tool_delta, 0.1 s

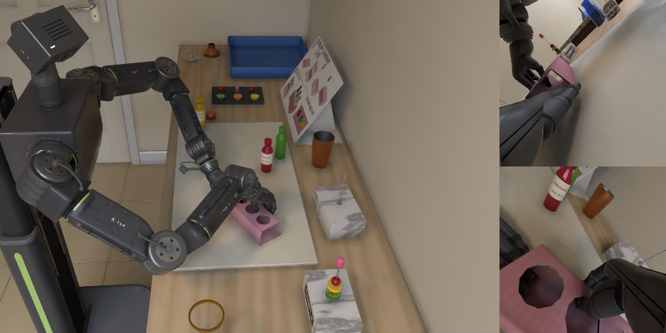R 60 962 1010, -5 100 -4, 79 6 60, 0, tips 13 42 102, 17 53 104, 4 53 102, -10 53 100, -23 53 92. L -57 1026 1112, 17 98 -12, -61 21 77, 25, tips 46 -87 62, 22 -120 81, 4 -130 85, -15 -122 82, -33 -103 71. Base. Camera 1009, 2 61 79, 100 -3 0

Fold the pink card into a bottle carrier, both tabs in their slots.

R500500500500500500501t500498500i499501500m500501500r500501500l500502500 L502507515490501499485i499514512m501529521r500500500 B500500500
